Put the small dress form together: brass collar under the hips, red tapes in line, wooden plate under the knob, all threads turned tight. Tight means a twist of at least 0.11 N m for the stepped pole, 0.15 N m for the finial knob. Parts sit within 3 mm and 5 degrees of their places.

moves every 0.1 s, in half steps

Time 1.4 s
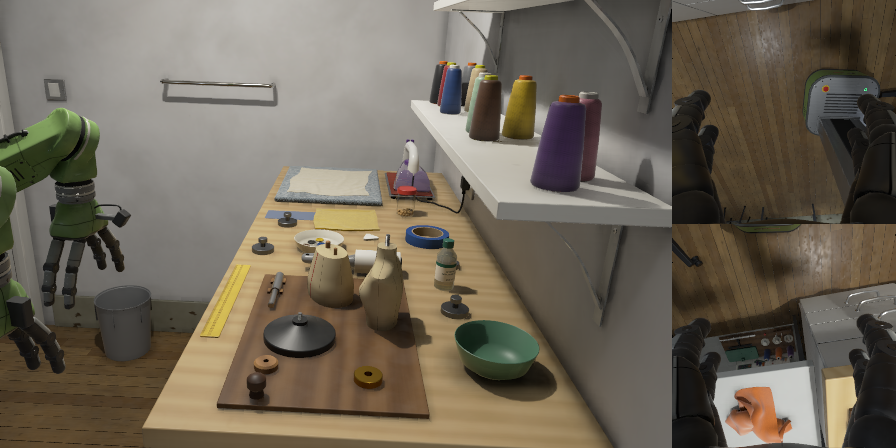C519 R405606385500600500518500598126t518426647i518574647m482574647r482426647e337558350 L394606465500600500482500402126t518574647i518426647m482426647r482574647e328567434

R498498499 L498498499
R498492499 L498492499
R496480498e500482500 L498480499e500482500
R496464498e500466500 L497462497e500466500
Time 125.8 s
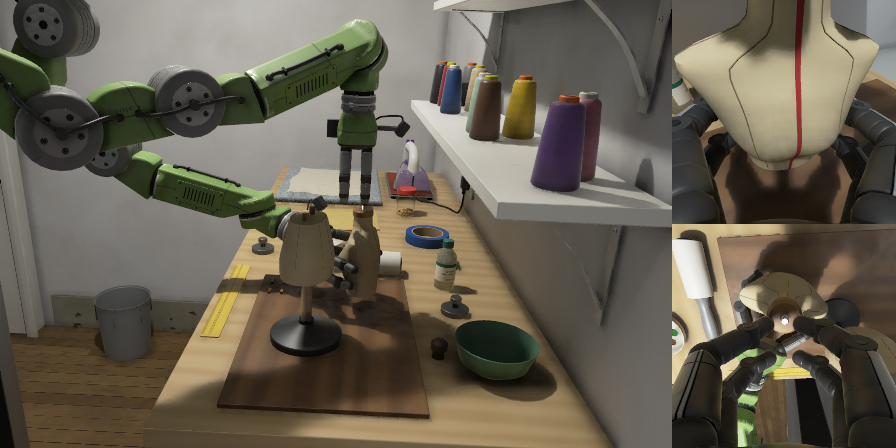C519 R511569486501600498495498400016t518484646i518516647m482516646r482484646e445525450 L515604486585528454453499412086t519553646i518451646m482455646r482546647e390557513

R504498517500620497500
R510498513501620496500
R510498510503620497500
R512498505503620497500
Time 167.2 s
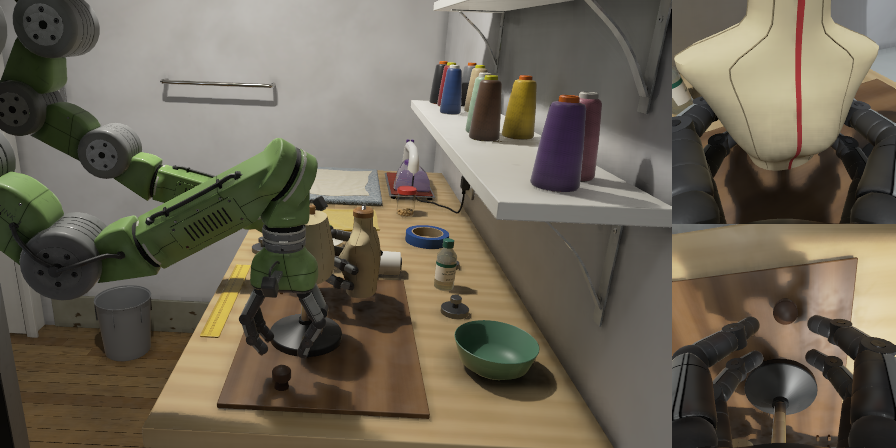C519 R485607424501600500401501513042t518471647i518529646m482529647r482470647e413573418 L515604485585528454453499412086t518553647i518451646m482455646r482546647e390558513

hold
hold
hold
R497518500e494500498
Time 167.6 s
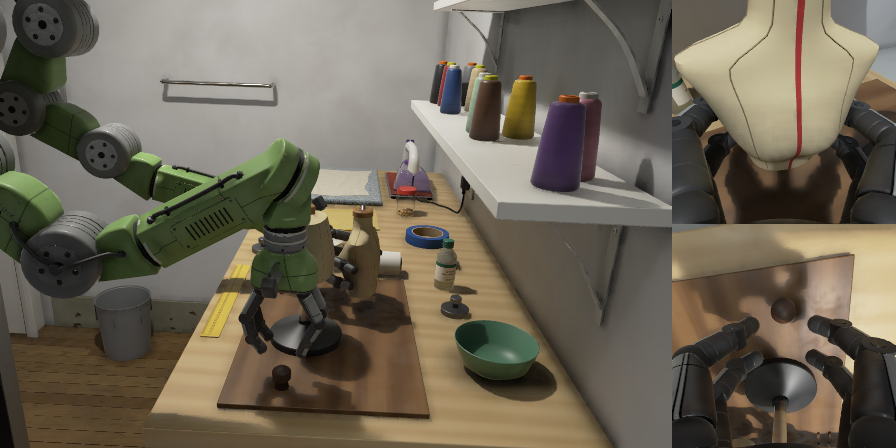C519 R485608424500600500401500514042t518471647i518529646m482529647r482470647e413573418 L515604485585528454453499412086t518553647i518451646m482455646r482546647e390558513

R497538500
R497546500
R498542499
R497526500
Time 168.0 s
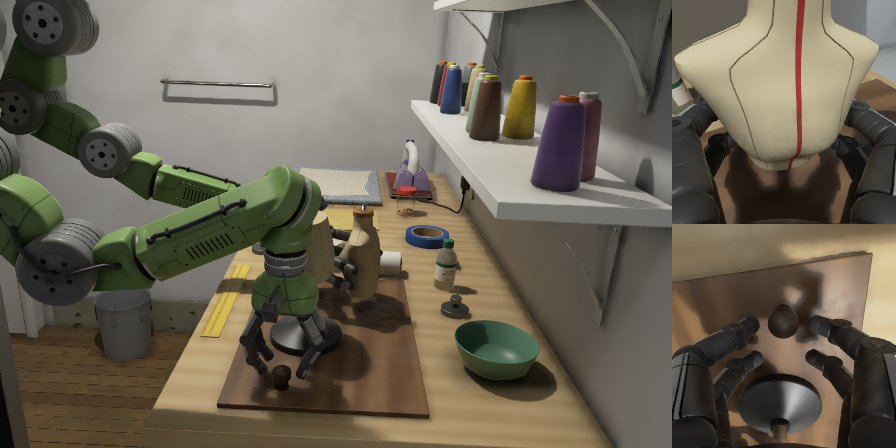C519 R485616424500600500401500513042t518471647i518529646m482529647r482470647e411576417 L515604485585528454453499412086t518553647i518451646m482455646r482546647e390558513

hold
hold
Rt500503500i500498500m500497500r500503500
Rt500509500i500492500m500491500r500509500
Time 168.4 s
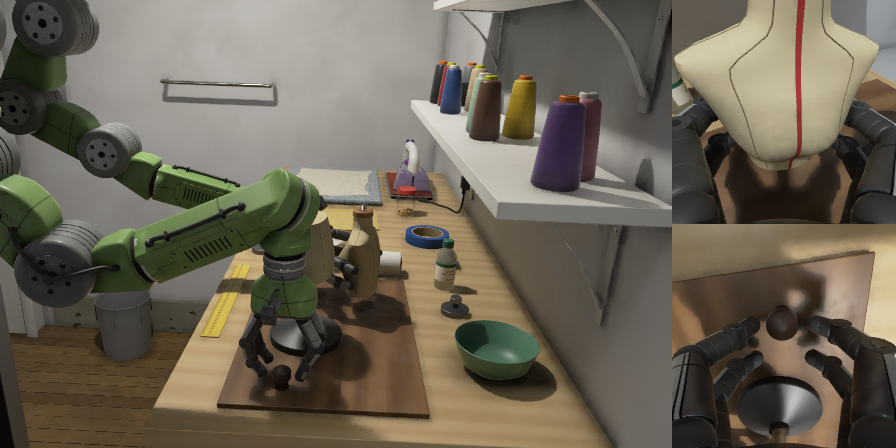C519 R485618424500600500401500514040t518473647i518528646m482528647r482472647e411576417 L515604485585528454453499412086t518553647i518451646m482455646r482546647e390558513

R498498499t500512500i500489500m500488500r500512500
Rt500502500i500495501m500496500r500505500
Rt500505499i500493499m500492498r500508498
Rt500510496i500486495m500486495r500513495
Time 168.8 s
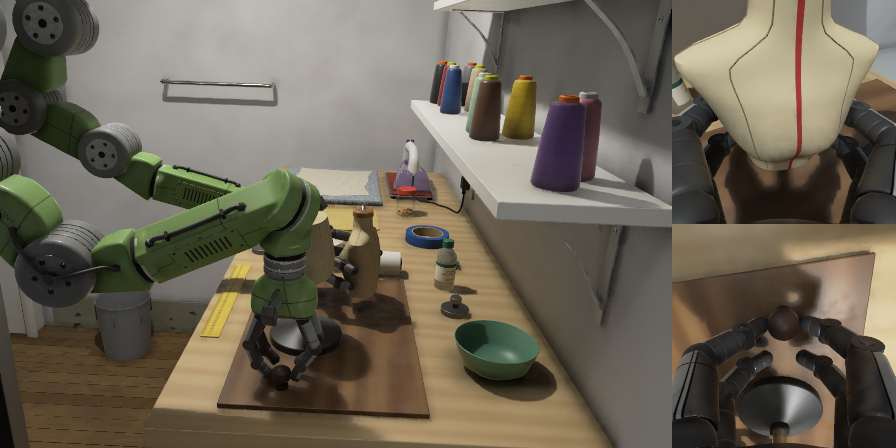C519 R485617424500600500401500514024t518480647i518520647m482517646r482483646e411576417 L515604485585528454453499412086t518553647i518451646m482455646r482546647e390558513

Rt500516494i500479492m500479492r500520492
Rm500485494
Rt500515495r500509497
hold
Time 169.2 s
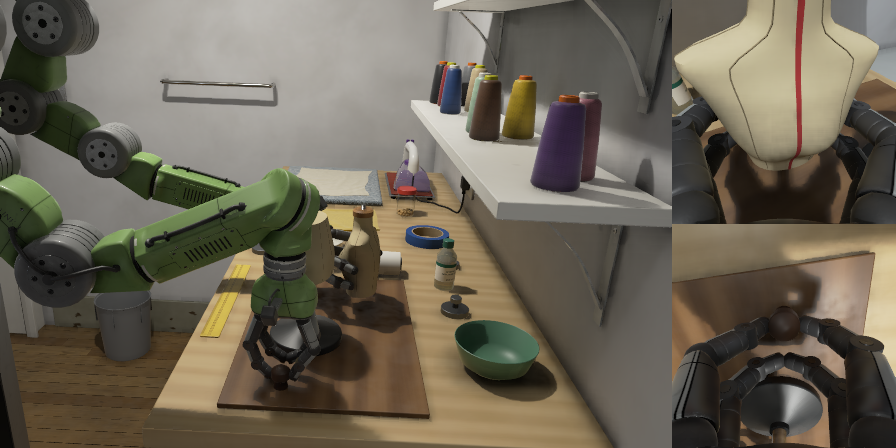C519 R485617424500600500401500514021t518482646i518519646m482506642r482494642e411576417 L515604485585528454453499412086t518553647i518451646m482455646r482546647e390558513

Rt500514495i500480492
hold
Rt500513495i500482493m500495498r500505498
R497496500t500511496i500484495m500497499r500503499
R500480500500498500500
R506464502501492498500i500485495m500497499r500502499
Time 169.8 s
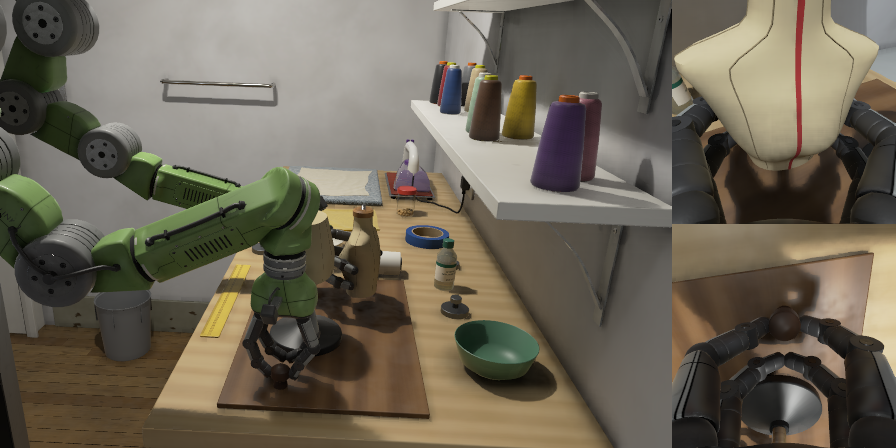C519 R485616424500600500401500513022t518482646i518520647m482506642r482494643e411576417 L515604485585528454453499412086t518553647i518451646m482455646r482546647e390558513

R524454509501474496500t500510497i500485495m500498499
R540454517501452496500i500486495r500501499
R551452524502438494500t500509497m500499500
R554450526502434494500i500487496r500501500
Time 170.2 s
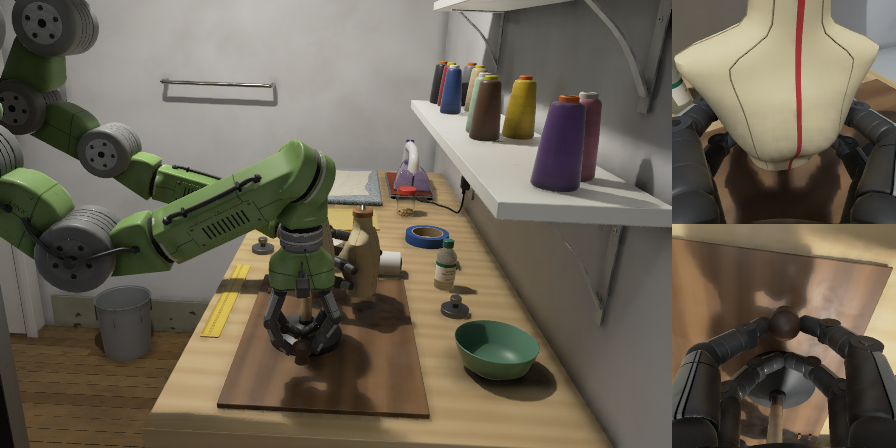C519 R493607427503600502402503483022t518482647i518520647m482507643r482493642e419570419 L515604485585528455453499412086t518553647i518451646m482455646r482546647e390558513

R554448529499434494500t500508497i500488496m500501500r500500501
R551448532499434494500i500489496r500499500
R546446538498434496500m500501500r500499500
R544444541498434496500t500507497
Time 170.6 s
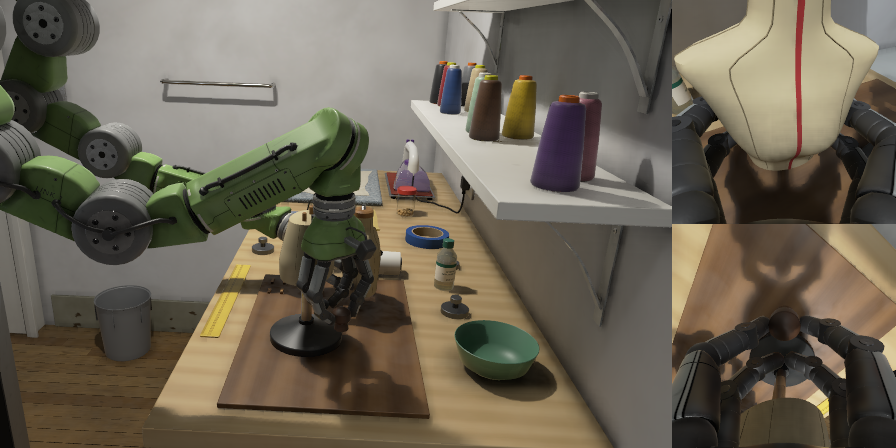C519 R504596434504600503421505439022t518482647i518520646m482508643r482492643e430560422 L515604485585528455453499412086t518553647i518451646m482455646r482546647e390558513

R539440550495434496500t500508497i500488496m500499500r500501500
R535438558495434496500t500509496i500486495m500498499r500502499
R527434571497434497500t500511496i500484494m500496498r500505498
R518432582496434499500m500496498r500504498
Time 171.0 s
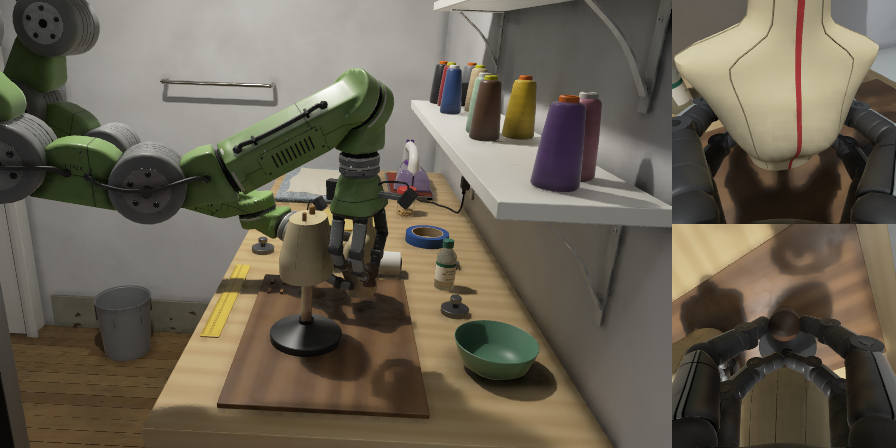C519 R512584447504600502459504409022t518482646i518520646m482507642r482493643e439548428 L515604485585528455453499412086t518553647i518451646m482455646r482546647e390558513

R509430593496436499500t500512496i500483494m500495498r500505498
R500430601496436502500
R490432606496436502500
R484436604497440500500
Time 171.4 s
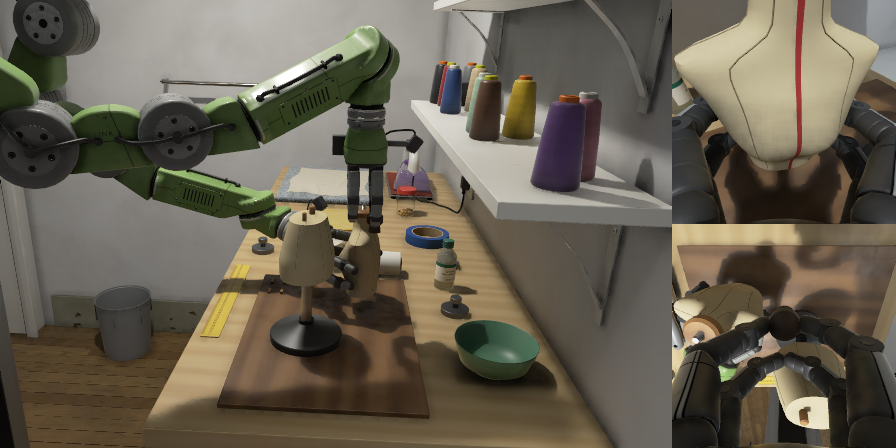C519 R514570468503600500506500400022t518482647i518520646m482506642r482494642e444532440 L515604485585528455453499412086t518553647i518451646m482455646r482546647e390558513

R482448591499448502500t500511496i500485495m500497499r500503499
R480462574499458504500
R486488545500474503500t500510496i500486495m500498499r500501499
R492510519500488500500i500486496m500499500
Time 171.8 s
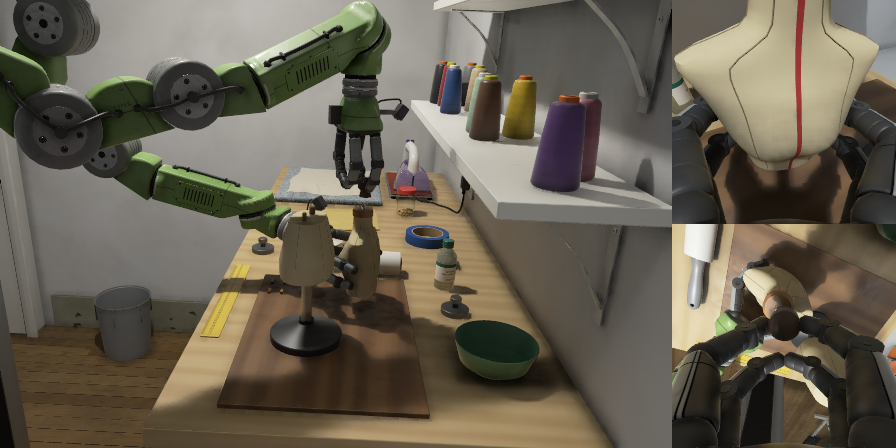C519 R511562484501600499536498407022t518482647i518520646m482506642r482493643e445522449 L515604486585528455453499412086t518553647i518451646m482455646r482546647e390558513

R495516503501496498500t500509497i500487496r500501500
Ri500485495
Rt500510497m500498499e497474497
Ri500486495r500502499
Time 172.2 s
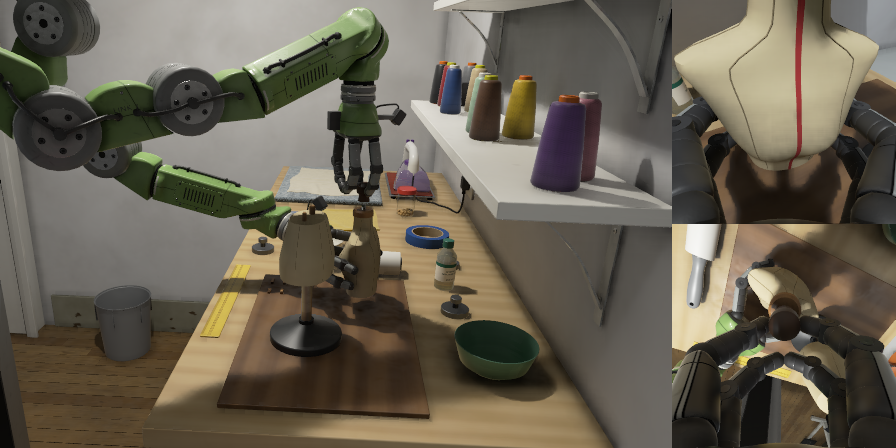C519 R510564484501600499538499407022t518482647i518520647m482507643r482493643e445524449 L515604485585528454453499412086t518553647i518451646m482455646r482546647e390558513

Rt500509497i500487496m500499500r500501500e498470499
Rt500508497i500489496m500501500r500499500e500470497
Rt500507497m500502500e500470497
R498498496i500491497m500502500r500498500
hold
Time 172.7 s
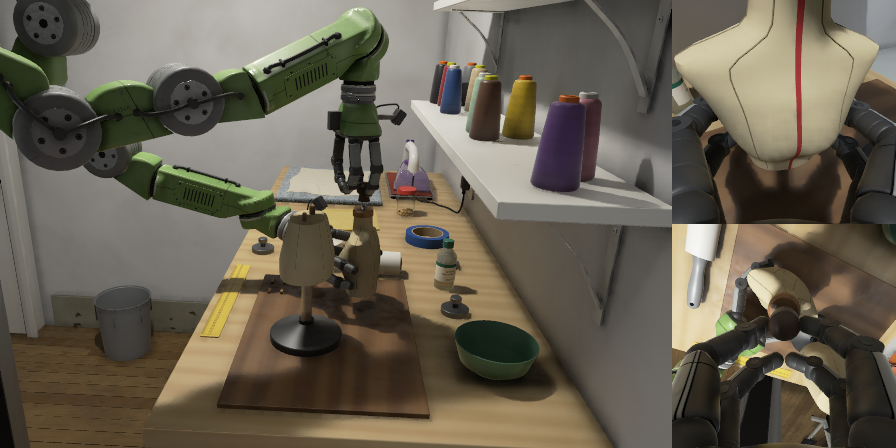C519 R510564484501600499537499407022t518482647i518520646m482508643r482492643e445524449 L515604486585528454453499412086t518553647i518451646m482455646r482546647e390558513

Rt500510496i500486495m500497499r500503499
Rt500512495i500482493m500493497r500507497e500470497
Rt500513495i500480493m500492497r500508497e500470497
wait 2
Ri500482494m500495498r500505498
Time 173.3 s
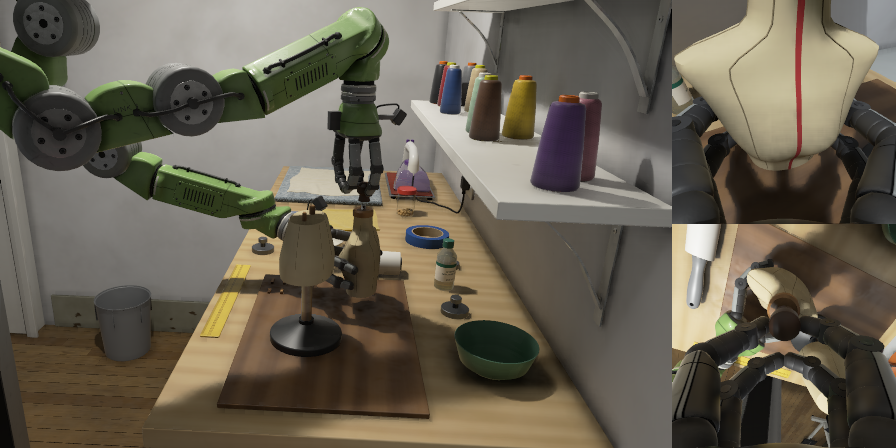C519 R510564484501600499537499407021t518482646i518520646m482506642r482494642e445524449 L515604486585528454453499412086t518553647i518451646m482455646r482546647e390558513

R496502499498500499500t500511496i500483494m500496498r500504498
R494504501i500484494m500497499r500503499
R494506501t500510496i500485495m500498499r500502499e500498503
R496506499e498492499 Le504500501
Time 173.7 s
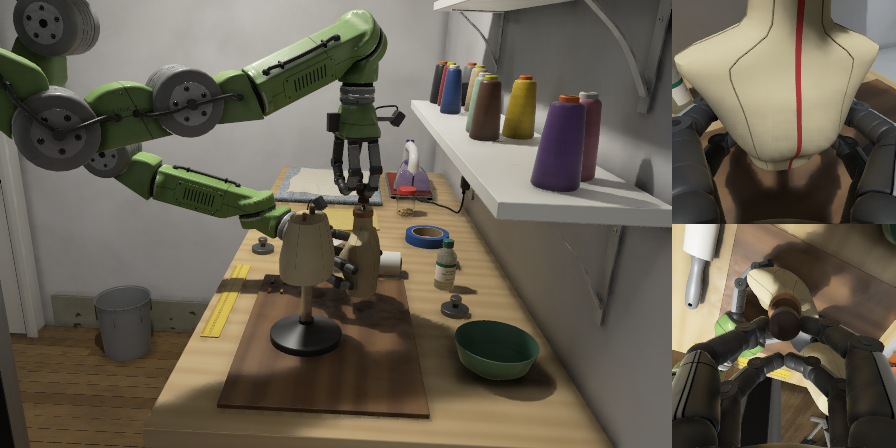C519 R510565485502600498537498407022t518482646i518520646m482506642r482493643e444524449 L515604486585528454453499412086t518553647i518451646m482455646r482546647e390558513

R497506497t500510497m500498499r500502499e500494500
R497506497e501496498 Le503504500
R498506496e501496498 Le503504500
R497504497
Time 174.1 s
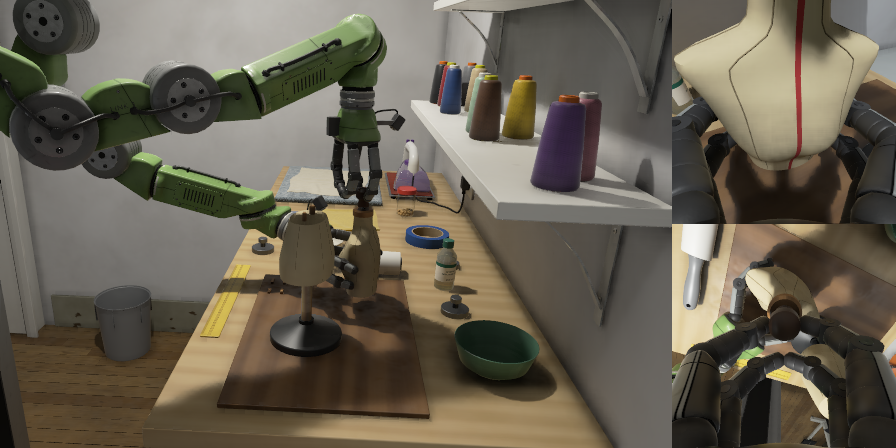C519 R510567485501600498537498407022t518482647i518520647m482506642r482493643e444523449 L515604486585528454453499412085t518553647i518451646m482455646r482546647e390558513

Rt500509497i500487496m500499500r500501500
Rt500508497i500488496m500501500r500499500
Ri500489496
Rt500507497m500501500r500499500
Rt500508497
R498498499t500509496i500485495m500498499r500502499
R499498502500526497500t500512496i500482494m500495498r500506498
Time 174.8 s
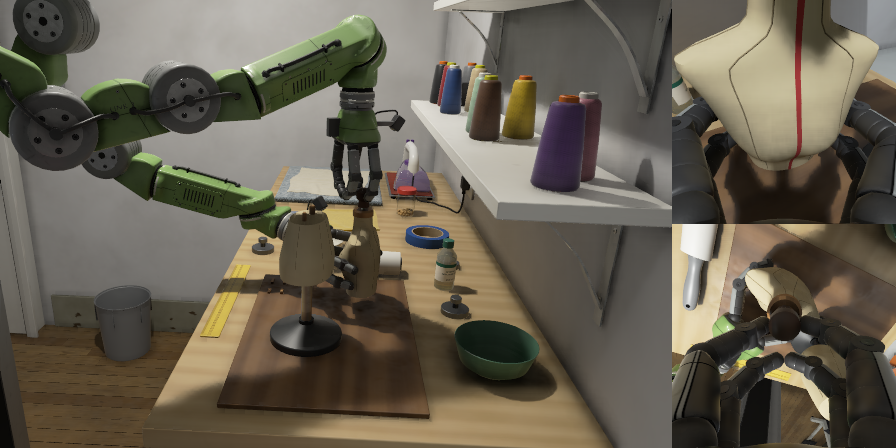C519 R510567485502600498537498407022t518482646i518520646m482507643r482492643e444523449 L515604486585528454453499412085t518553647i518451646m482455646r482546647e390558513

R495498509500570497500t500512495i500481493m500494497r500507497
R496500515501604498500t500513495m500494497
R499500517503616497500i500482494m500495498r500505498
R503500515503618497500t500512495i500483494r500504498
